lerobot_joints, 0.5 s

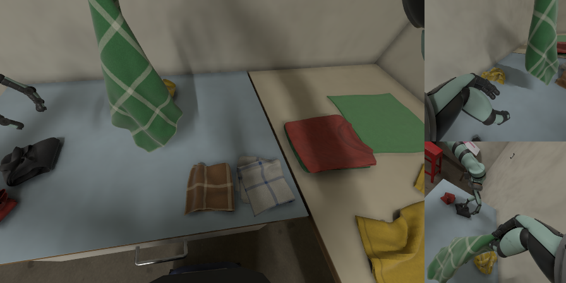R joints 132 33 -58 68 135 -98 38, 511 98 514, 0 0 -100, 43 90 0, 0, tips 12 41 101, 18 44 104, 5 45 104. L joints 77 111 -59 109 156 -58 11, 490 322 312, -19 -47 -86, -93 37 0, 36, tips 13 -15 105, 18 -63 105, 4 -64 105. Torso joints 127. Base. Head -5 38. Camera 227 -6 566, 57 -7 -82, -8 -100 3
{"right_j1.pos": 132.3, "right_j2.pos": 33.4, "right_j3.pos": -58.1, "right_j4.pos": 68.2, "right_j5.pos": 134.9, "right_j6.pos": -98.2, "right_j7.pos": 38.1, "right_grip.pos": 0, "right_thumb_x.pos": 11.6, "right_thumb_y.pos": 40.6, "right_thumb_z.pos": 101.1, "right_index_x.pos": 17.6, "right_index_y.pos": 44.2, "right_index_z.pos": 103.8, "right_middle_x.pos": 4.7, "right_middle_y.pos": 45.2, "right_middle_z.pos": 104.0, "left_j1.pos": 76.9, "left_j2.pos": 111.0, "left_j3.pos": -59.2, "left_j4.pos": 109.0, "left_j5.pos": 156.3, "left_j6.pos": -58.1, "left_j7.pos": 10.9, "left_grip.pos": 44, "left_thumb_x.pos": 12.5, "left_thumb_y.pos": -15.2, "left_thumb_z.pos": 104.5, "left_index_x.pos": 17.7, "left_index_y.pos": -63.3, "left_index_z.pos": 105.4, "left_middle_x.pos": 3.9, "left_middle_y.pos": -63.7, "left_middle_z.pos": 105.1, "t1.pos": 126.9, "forward.pos": 0.0, "left.pos": 0.0, "turn_left.pos": 0.0, "pan.pos": -5.0, "tilt.pos": 38.1}

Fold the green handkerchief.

{"right_j1.pos": 129.5, "right_j2.pos": 28.6, "right_j3.pos": -51.5, "right_j4.pos": 58.8, "right_j5.pos": 143.9, "right_j6.pos": -106.1, "right_j7.pos": 18.8, "right_grip.pos": 0, "right_thumb_x.pos": 17.0, "right_thumb_y.pos": 62.0, "right_thumb_z.pos": 87.7, "right_index_x.pos": 16.8, "right_index_y.pos": 28.4, "right_index_z.pos": 95.2, "right_middle_x.pos": 4.4, "right_middle_y.pos": 36.3, "right_middle_z.pos": 99.8, "left_j1.pos": 76.9, "left_j2.pos": 111.0, "left_j3.pos": -59.2, "left_j4.pos": 109.0, "left_j5.pos": 156.3, "left_j6.pos": -58.1, "left_j7.pos": 10.8, "left_grip.pos": 45, "left_thumb_x.pos": 12.4, "left_thumb_y.pos": -15.1, "left_thumb_z.pos": 104.5, "left_index_x.pos": 17.7, "left_index_y.pos": -62.8, "left_index_z.pos": 105.4, "left_middle_x.pos": 4.0, "left_middle_y.pos": -63.6, "left_middle_z.pos": 105.1, "t1.pos": 126.9, "forward.pos": -0.1, "left.pos": -0.1, "turn_left.pos": 0.0, "pan.pos": -5.0, "tilt.pos": 38.1}
